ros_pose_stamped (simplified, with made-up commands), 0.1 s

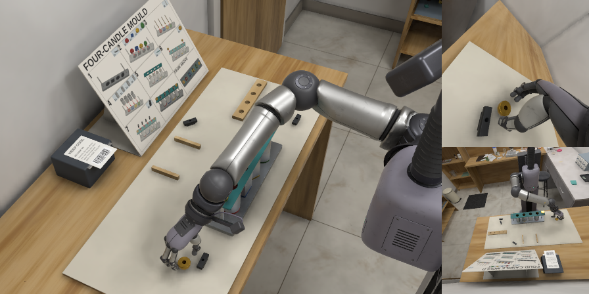R 469 202 42, 0 0 -100, 50 86 0, 42, tips 13 12 105, 20 67 106, 5 66 105, -8 34 55. Base. Camera 123 739 1063, 30 -63 -72, -90 -43 0
pose: {position: {x: 0.4687, y: 0.2022, z: 0.0422}, orientation: {x: 0.260, y: 0.966, z: -0.001, w: 0.001}}
gripper: {position: 0.0418}
thumb: {thumb_x: 0.0125, thumb_y: 0.0119, thumb_z: 0.1046}
index: {index_x: 0.0201, index_y: 0.0666, index_z: 0.1056}
middle: {middle_x: 0.0055, middle_y: 0.0661, middle_z: 0.1050}
ring: {ring_x: -0.0083, ring_y: 0.0341, ring_z: 0.0551}
base: {forward: 0.0000, left: 0.0000, turn_left: 0.000}

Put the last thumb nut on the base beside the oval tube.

pose: {position: {x: 0.4694, y: 0.2019, z: 0.0256}, orientation: {x: 0.261, y: 0.965, z: 0.000, w: 0.001}}
thumb: {thumb_x: 0.0126, thumb_y: 0.0117, thumb_z: 0.1046}
index: {index_x: 0.0201, index_y: 0.0661, index_z: 0.1057}
ring: {ring_x: -0.0083, ring_y: 0.0343, ring_z: 0.0553}
base: {forward: 0.0001, left: 0.0000, turn_left: 0.000}
